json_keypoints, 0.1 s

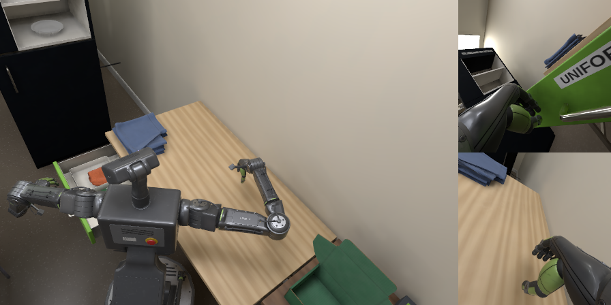R 372 -417 991, 0 0 -100, 99 17 0, 57, tips 15 10 125, 21 83 125, 4 83 125, -12 84 121, -27 86 109. L 380 567 730, 68 -24 -69, -65 23 -73, 4, tips 15 -37 124, 21 -56 126, 4 -56 125, -13 -57 122, -28 -59 110. Base. Camera -652 -202 2217, 69 -9 -72, 2 -99 14
{"right": {"points": [372.6, -416.9, 1110.6, 333.9, -424.0, 990.8, 410.2, -410.9, 990.4], "thumb": [15.0, 10.5, 124.7], "index": [21.0, 82.8, 125.3], "middle": [3.8, 82.9, 125.0], "ring": [-12.2, 83.6, 121.3], "little": [-27.4, 85.7, 108.9]}, "left": {"points": [298.0, 596.6, 812.6, 372.3, 570.2, 721.4, 387.8, 564.7, 738.8], "thumb": [15.0, -37.2, 124.4], "index": [21.0, -56.2, 125.5], "middle": [4.1, -55.9, 125.4], "ring": [-12.6, -57.2, 121.7], "little": [-27.9, -59.1, 109.5]}, "base": [0.0, 0.0, 0.000]}

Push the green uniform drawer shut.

{"right": {"points": [372.5, -416.8, 1110.7, 334.0, -423.9, 990.9, 410.1, -410.8, 990.5], "thumb": [15.3, 9.9, 124.3], "middle": [3.8, 83.0, 125.0], "ring": [-12.2, 83.7, 121.3]}, "left": {"points": [304.7, 588.6, 812.7, 378.9, 561.5, 721.6, 394.3, 556.0, 739.0], "thumb": [15.0, -37.7, 124.2], "index": [20.9, -56.2, 125.7], "middle": [4.1, -56.0, 125.5]}}
